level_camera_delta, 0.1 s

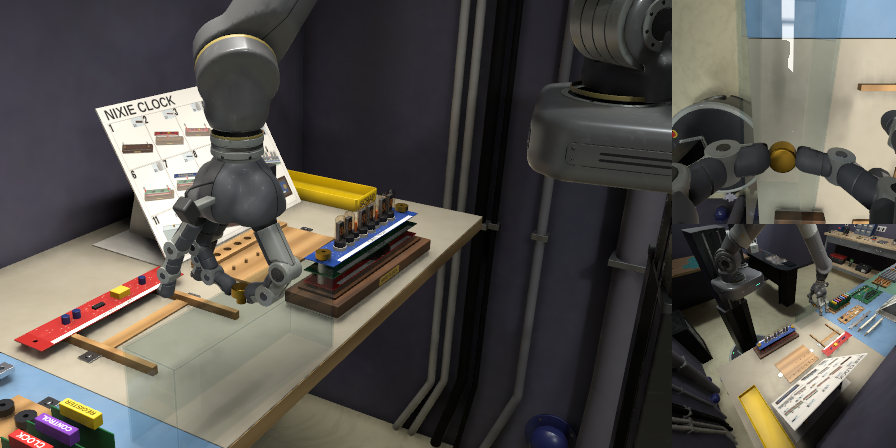R -105 403 787, 0 100 0, -84 0 54, 18, tips 0 -23 158, 30 95 177, 0 18 160, -30 95 177. Base. Camera 541, 1 36 93, 100 -3 0

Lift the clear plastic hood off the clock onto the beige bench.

R500501502500500500504t500497500i500501500m500503500r500500500 B500500500
